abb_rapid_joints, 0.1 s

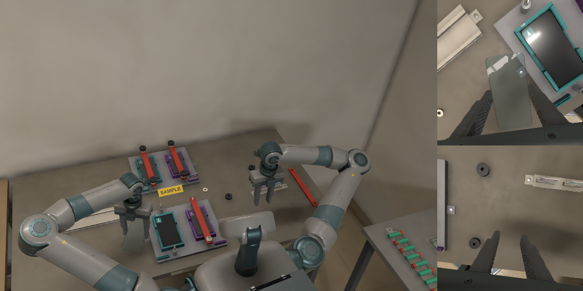R joints 112 59 -86 133 114 -99 82, 411 -277 103, 0 1 -100, -11 -99 -1, 42. L joints 126 48 -114 125 112 -81 37, 472 233 70, 0 1 -100, -55 -84 -1, 71. Torso joints 507. Base. Camera -544 415 1379, 68 -34 -65, -41 -91 5
T_ROB_R: MoveAbsJ [112.0,59.5,-85.6,132.6,114.4,-98.6,81.7], vmax, fine, tool0;
T_ROB_R: g_MoveTo 41.6;
T_ROB_L: MoveAbsJ [126.2,47.6,-113.7,125.2,111.6,-80.9,37.5], vmax, fine, tool0;
T_ROB_L: g_MoveTo 71.5;
Set_torso [506.5];
Set_base [0.0,0.0,0.0];

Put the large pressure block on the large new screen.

T_ROB_R: MoveAbsJ [110.2,68.0,-86.3,128.7,110.2,-102.2,69.3], vmax, fine, tool0;
T_ROB_L: MoveAbsJ [126.4,37.7,-113.0,123.3,114.3,-76.0,56.9], vmax, fine, tool0;
T_ROB_L: g_MoveTo 61.4;
